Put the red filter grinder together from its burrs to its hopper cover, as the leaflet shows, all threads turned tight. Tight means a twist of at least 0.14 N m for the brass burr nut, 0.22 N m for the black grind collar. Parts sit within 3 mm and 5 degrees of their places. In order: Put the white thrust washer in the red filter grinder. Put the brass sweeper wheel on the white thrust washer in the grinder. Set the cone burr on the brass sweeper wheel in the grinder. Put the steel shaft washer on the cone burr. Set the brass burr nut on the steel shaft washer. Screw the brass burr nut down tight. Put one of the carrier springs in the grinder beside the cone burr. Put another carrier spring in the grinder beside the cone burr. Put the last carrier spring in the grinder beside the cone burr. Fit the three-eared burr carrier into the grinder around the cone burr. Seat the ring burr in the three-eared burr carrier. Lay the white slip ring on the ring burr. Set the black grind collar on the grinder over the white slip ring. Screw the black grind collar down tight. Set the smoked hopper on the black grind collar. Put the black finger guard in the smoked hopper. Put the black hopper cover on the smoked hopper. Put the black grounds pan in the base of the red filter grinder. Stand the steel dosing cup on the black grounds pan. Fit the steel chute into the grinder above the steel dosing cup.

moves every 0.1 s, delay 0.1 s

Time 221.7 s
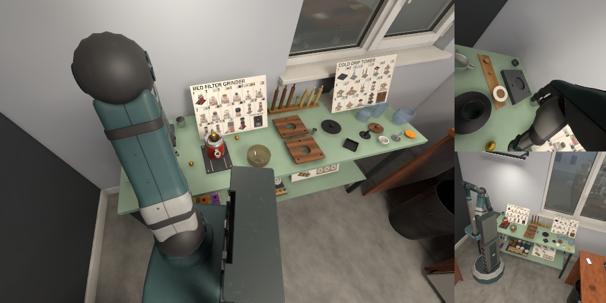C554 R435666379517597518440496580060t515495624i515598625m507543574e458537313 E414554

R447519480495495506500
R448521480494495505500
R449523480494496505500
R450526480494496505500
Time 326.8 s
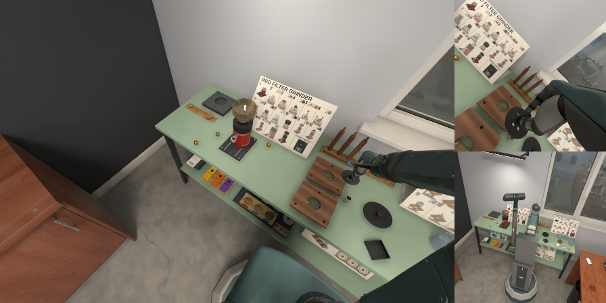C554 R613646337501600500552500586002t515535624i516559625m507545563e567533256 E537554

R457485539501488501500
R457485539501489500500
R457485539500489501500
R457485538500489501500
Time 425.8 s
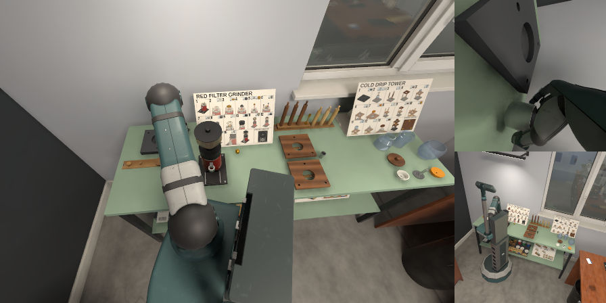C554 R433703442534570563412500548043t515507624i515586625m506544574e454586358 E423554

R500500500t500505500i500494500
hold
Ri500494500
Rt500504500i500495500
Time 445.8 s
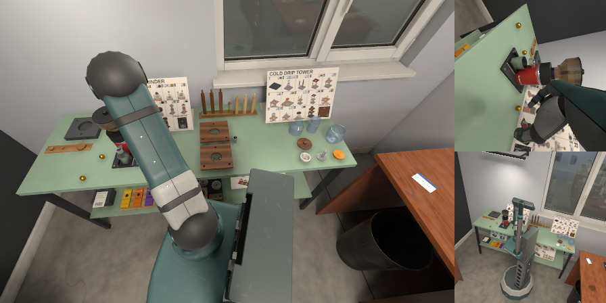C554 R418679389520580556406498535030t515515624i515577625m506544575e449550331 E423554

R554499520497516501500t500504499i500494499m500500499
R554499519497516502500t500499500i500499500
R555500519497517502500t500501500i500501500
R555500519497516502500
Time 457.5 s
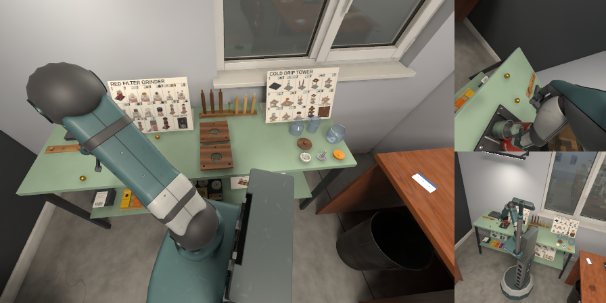C554 R366665367506592539401500515048t515504624i515590626m506544574e436546313 E423554

hold
hold
hold
hold
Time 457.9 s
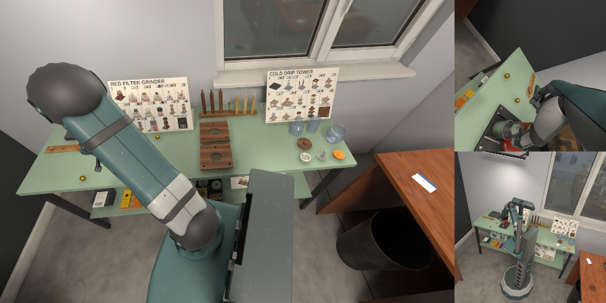C554 R366665367506592539401500515048t515504624i515590626m506544574e436546313 E423554

done
